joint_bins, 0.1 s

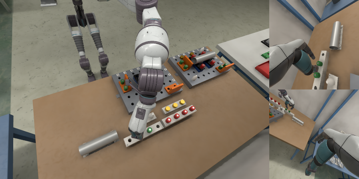R joints 96 89 -32 131 -95 86 -139, 543 -404 315, 0 0 -100, 100 0 0, 119, tips 21 -14 152, 30 130 154, 6 130 155. L joints 126 16 -101 45 98 -44 -21, 1075 81 106, 19 16 -97, -72 69 -3, 15, tips 21 -33 153, 23 -84 154, 9 -54 93. Torso joints 352. Base. Camera 1169 -41 674, -45 27 -85, 38 92 9

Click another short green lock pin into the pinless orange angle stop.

128 128 128 128 128 128 128 255 128 128 128 128 128 128 128 128 128 126 126 130 123 130 128 122 32 128 128 128 128 128 128 128 128 128 128 128 128 128
